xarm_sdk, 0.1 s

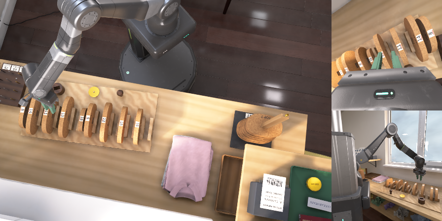R 82 -654 191, 27 -27 -92, -90 -41 -15, 26. Base. Camera 623 -439 1478, -16 14 -98, 62 78 1
arm.set_servo_cartesian([82.1, -654.2, 191.4, -170.9, -20.5, -68.8])
arm.set_gripper_position(201)
base.move(0.0, 0.0, 0.0)

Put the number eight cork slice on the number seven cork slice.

arm.set_servo_cartesian([44.0, -693.6, 185.2, -174.2, -18.6, -61.2])
base.move(-0.1, -0.1, 0.0)
